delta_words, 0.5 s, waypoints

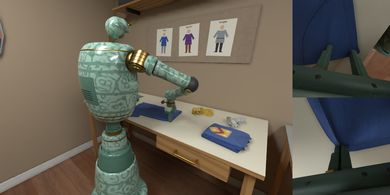R 190 505 1039, 0 100 0, 59 0 81, 2. L -159 499 1174, -1 100 0, -51 0 -86, 40. Base. Camera 1320, 0 29 96, 100 1 0

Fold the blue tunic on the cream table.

R right 1 down 2 tipaway 0 open 1 L down 5
